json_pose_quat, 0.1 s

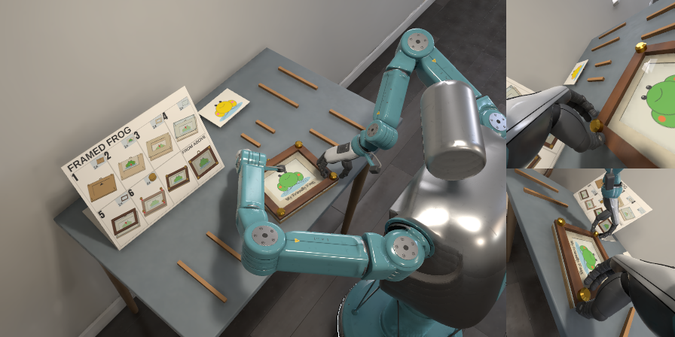R 409 -7 51, 0 0 -100, 90 44 0, 34, tips 15 22 124, 24 72 126, 6 71 125. L 611 166 50, 0 1 -100, -82 57 0, 33, tips 15 -23 124, 24 -71 125, 6 -71 125. Base. Camera 43 808 1234, 39 -46 -80, -77 -64 -1
{"right": {"position": [0.409, -0.007, 0.051], "rotation": [0.001, 0.531, 0.847, -0.002], "gripper": 0.034, "thumb": [0.015, 0.022, 0.124], "index": [0.024, 0.072, 0.126], "middle": [0.006, 0.071, 0.125]}, "left": {"position": [0.611, 0.166, 0.050], "rotation": [0.001, -0.466, 0.885, 0.003], "gripper": 0.033, "thumb": [0.015, -0.023, 0.124], "index": [0.024, -0.071, 0.125], "middle": [0.006, -0.071, 0.125]}, "base": [0.000, 0.000, 0.000]}

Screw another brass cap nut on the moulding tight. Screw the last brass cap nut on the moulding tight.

{"right": {"rotation": [0.000, 0.379, 0.925, -0.001]}, "left": {"position": [0.612, 0.166, 0.050], "rotation": [0.001, -0.611, 0.792, 0.001], "index": [0.024, -0.070, 0.125]}}
